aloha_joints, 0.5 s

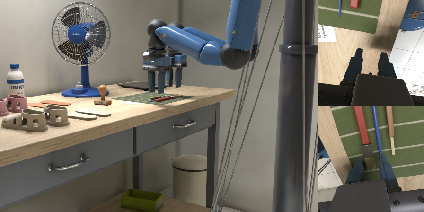R joints -10 -13 124 0 -111 -50, 344 -167 911, 1 1 -100, 87 -49 0, 30. L joints -29 3 109 0 -110 -90, 401 36 913, 1 -1 -100, -87 49 -2, 30. Torso joints 751. Base. Camera 260 1597 1124, 8 -98 -17, -100 -8 1
[-0.509, 0.045, 1.901, 0.004, -1.926, -1.571, 0.32, -0.176, -0.224, 2.166, 0.006, -1.931, -0.877, 0.32, 0.751, 0.000, 0.000, 0.000]

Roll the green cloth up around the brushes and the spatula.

[-0.508, 0.046, 1.899, 0.005, -1.926, -1.571, 0.32, -0.042, -0.454, 2.340, -0.002, -1.885, -1.014, 0.32, 0.751, 0.000, 0.000, 0.000]
